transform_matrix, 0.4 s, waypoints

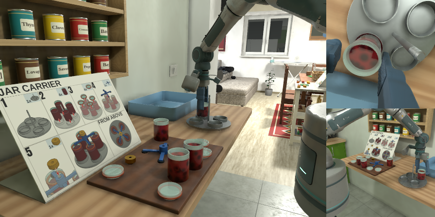R 521 -448 75, -1 1 -100, 14 99 0, 66. Base. Camera 346 700 361, 29 -92 -25, -95 -30 0
matrix: -0.990 0.137 -0.006 0.521 0.137 0.990 0.006 -0.448 0.006 0.005 -1.000 0.075; gripper: 0.066
base: 0.000 0.000 0.000

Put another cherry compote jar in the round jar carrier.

matrix: -0.990 0.137 -0.006 0.520 0.137 0.990 0.005 -0.447 0.006 0.004 -1.000 0.076; gripper: 0.073
